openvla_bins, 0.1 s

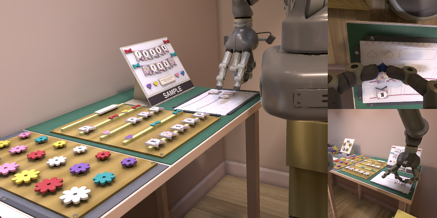R 262 -91 1146, 5 97 23, -59 22 -78, 11, tips 0 -18 158, 30 113 166, 0 16 161, -30 110 168. Camera 321, -9 -95 -30

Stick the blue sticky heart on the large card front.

131 132 132 127 128 128 0 128 128 128 128 129 127 128 128 128 128 128 128
